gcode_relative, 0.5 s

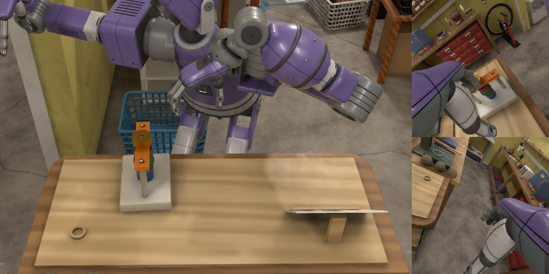R 317 -401 1153, 0 0 -100, 100 0 0, 96, tips 15 -12 123, 21 106 124, 4 106 125, -13 107 122. L 375 111 1121, 1 0 -100, -40 92 0, 74, tips 15 -2 124, 21 -91 125, 4 -91 125, -12 -91 122. Base. Camera 1241 433 1827, -71 -25 -66, -33 94 0

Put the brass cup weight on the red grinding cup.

M2
